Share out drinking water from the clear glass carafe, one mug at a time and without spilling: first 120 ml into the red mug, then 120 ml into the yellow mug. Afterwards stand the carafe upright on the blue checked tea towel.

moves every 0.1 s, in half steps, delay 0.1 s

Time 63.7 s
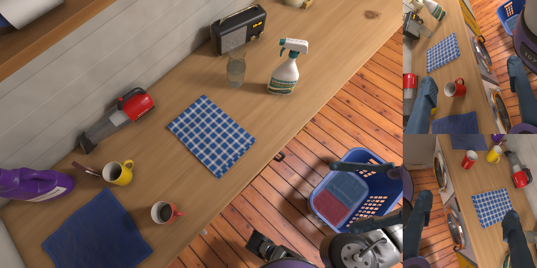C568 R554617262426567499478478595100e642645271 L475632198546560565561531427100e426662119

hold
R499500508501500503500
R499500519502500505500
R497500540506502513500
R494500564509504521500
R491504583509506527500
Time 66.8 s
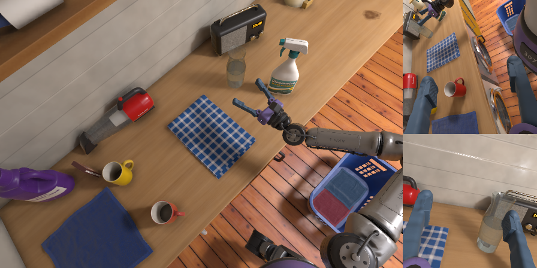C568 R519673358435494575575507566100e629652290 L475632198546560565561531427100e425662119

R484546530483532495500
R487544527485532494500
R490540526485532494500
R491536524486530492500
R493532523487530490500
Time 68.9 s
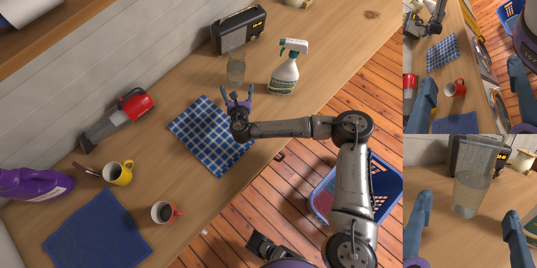C568 R515698378499526597600500501100e592660312 L475632198546560565561531427100e426662119

R502530576e476504506
R501524574e472504506
R500518566e474504505
R499516553
R500510545
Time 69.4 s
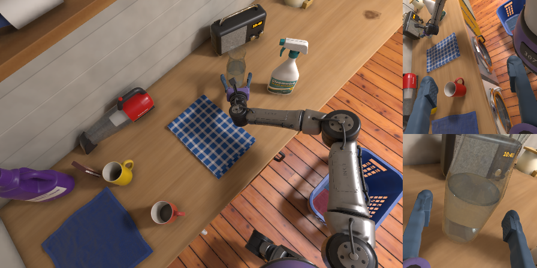C568 R516705397499526597600500501100e585662313 L475632198546560565561531427100e426662119

R500508534
R499506523
R499504513
hold
R500500500
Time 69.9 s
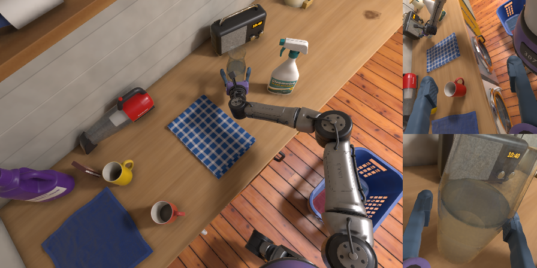C568 R515707404499526597600500501100e581663314 L475632198546560565561531427100e426662119

R500500500500500500460
hold
R500500500
hold
hold
hold
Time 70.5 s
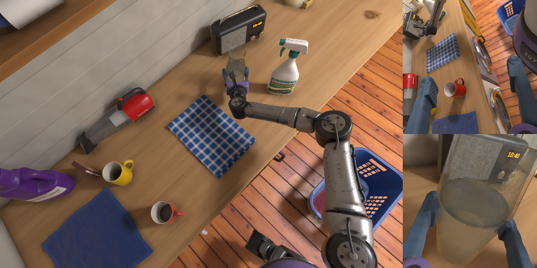C568 R515707404499526597600500501082e581663314 L475632198546560565561531427100e426662119

hold
hold
R497488497
R491476490
R474460473501496498500
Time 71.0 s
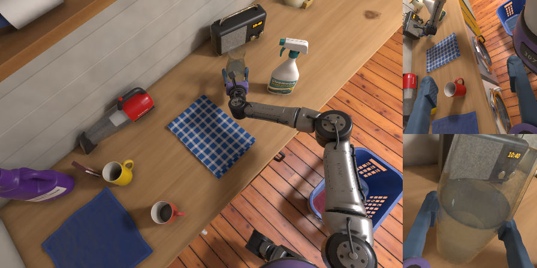C568 R515706404499526597600500501082e581663314 L475632198546560565561531427100e426662119

R456452453501488498500
R440454438502480494500
R435466430502474490500
R433476424503470488500
R435480425503468486500
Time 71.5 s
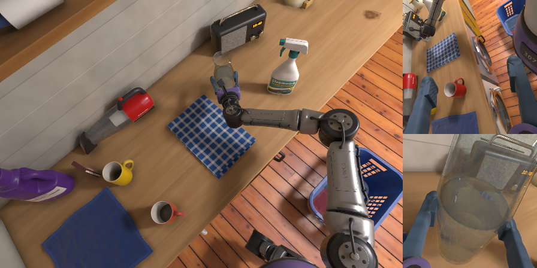C568 R501697389484526595598494518082e583661314 L475632198546560565561531427100e425662119

R437482424504466484500
R442486424506468485500e502490501
R444488422506468485500
R444490422506468485500
R447492421508468486500
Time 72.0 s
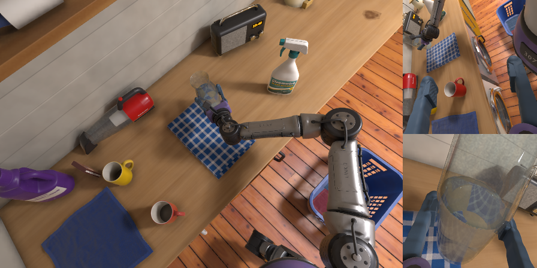C568 R484695367459527587586478547082e584659314 L475632198546560565561531427100e426662119

R448494419510468487500
R451496416510468487500
R452496415510468485500
R454496415512470485500
R454496415513470488500e481496503
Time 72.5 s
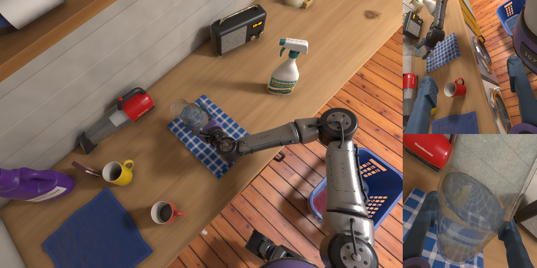C568 R470694345438527574564462567082e582660314 L475632198546560565561531427100e426662119

R456500414513468488500e480496503
R456498414515468489500e473496502
R460500416514470491500
R461500414514470491500
R464502417516470491500
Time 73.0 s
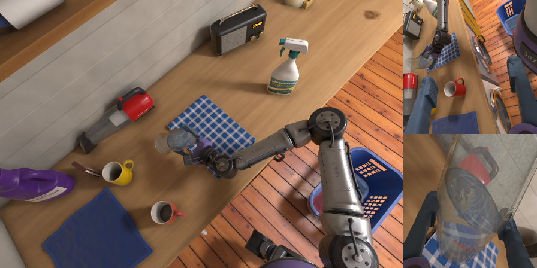C568 R458695321422526557538446576082e575659315 L475632198546560565561531427100e425662119

R464502417518470492500
R469504421518470492500
R472506424520470493500
R472506433519472495500
R476506441519472497500
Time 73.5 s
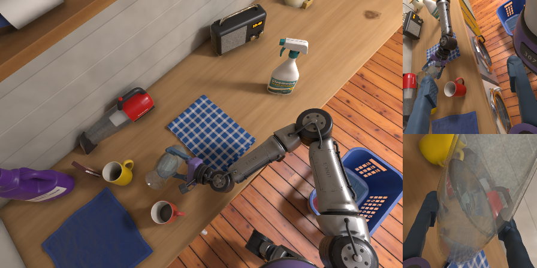C568 R449697299410524537511431572082e567661315 L475632198546560565561531427100e425662119

R483508455519474497500
R491508469518478498500
R496504483513484499500
R498502493509490499500
hold
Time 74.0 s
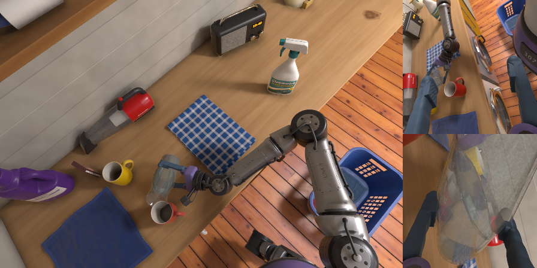C568 R445700290405521521496421561082e564662315 L475632198546560565561531427100e425662119

R501496498500498500500
hold
hold
hold
hold
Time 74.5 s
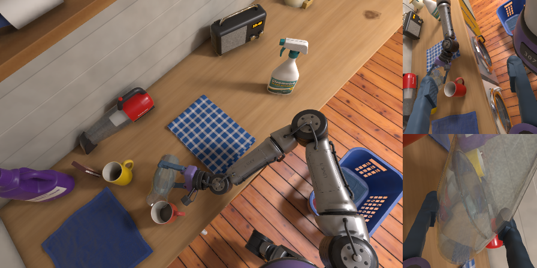C568 R445700290404521519494421560082e564662315 L475632198546560565561531427100e425662119

hold
R500494500
hold
hold
hold
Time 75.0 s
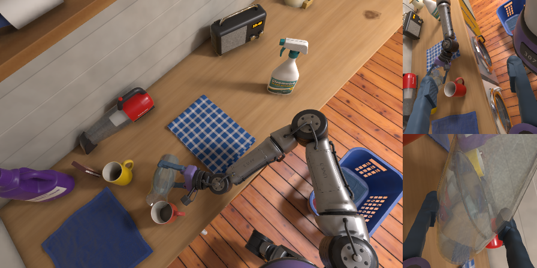C568 R444700290404521519495421561082e564662315 L475632198546560565561531427100e425662119

R502496501506500500500
R501496503511500500500
R500494504517500500500
R502490507522500500500e496488500
R502486505524500499500
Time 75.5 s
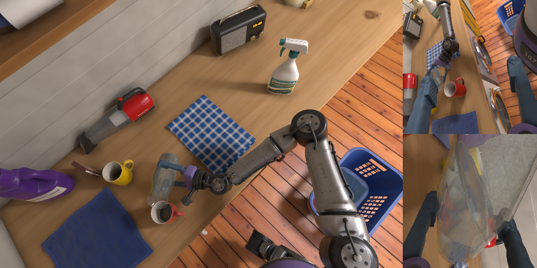C568 R445699291404519522494415552082e564661315 L475632198546560565561531427100e425662119

R502482505524500499500
R501480503522500500500
R501480503522500500500
R502480501520500499500
R500482500515500500500
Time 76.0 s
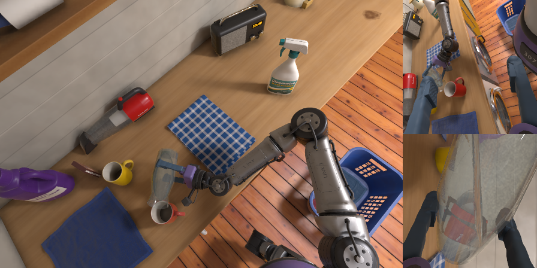C568 R445695292404515525493406532082e563658315 L475632198546560565561531427100e425662119

R500486500511500500500
R501488498508500501500
R503490499
R501492498502500501500
R500494500503500499500
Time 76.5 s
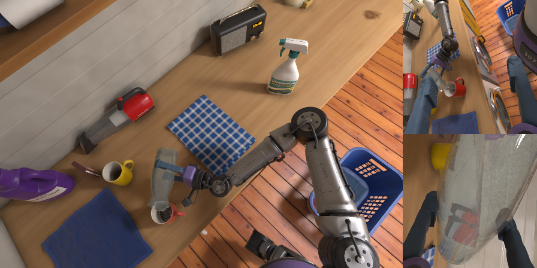C568 R445693292404513526493403525082e563657315 L475632198546560565561531427100e425662119

R500494500503500499500
R500494500502500501500
R503494499502500501500
R503494499502500501500
R501494498502500501500
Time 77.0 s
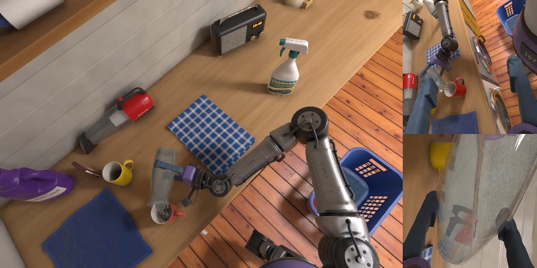C568 R445692292405513527493403523082e563657315 L475632198546560565561531427100e425662119

R500496500502500501500
R500496500502500501500
R501494498502500501500
R501494498503500499500
hold
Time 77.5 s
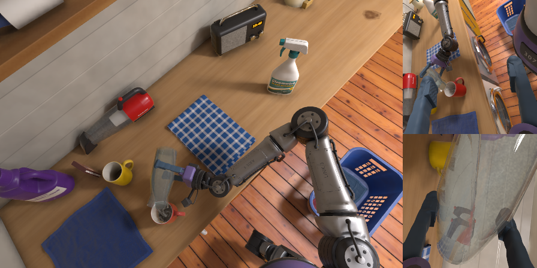C568 R445691292404512527493402521082e563657315 L475632198546560565561531427100e426662119

R501494498502500501500
hold
R500494500502500501500
hold
R503494499502500501500
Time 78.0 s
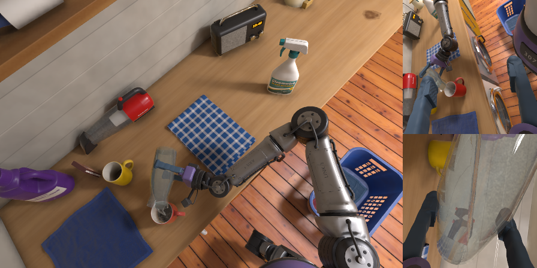C568 R445691292405512527493402519082e563656315 L475632198546560565561531427100e425662119

R503494499
R500496500502500501500
R500502500498500499500
R500508500491500501500
R502516501480500501500
